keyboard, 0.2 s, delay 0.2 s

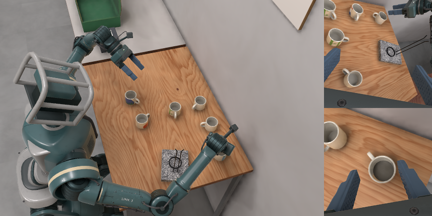R 326 1194 713, 32 82 47, 82 0 -57, 59. L -47 1019 955, 71 56 -43, -21 -41 -89, 110. Base. Camera 1317, 4 80 60, 100 -6 0

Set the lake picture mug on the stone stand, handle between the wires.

R> f16 s1 q5 z27
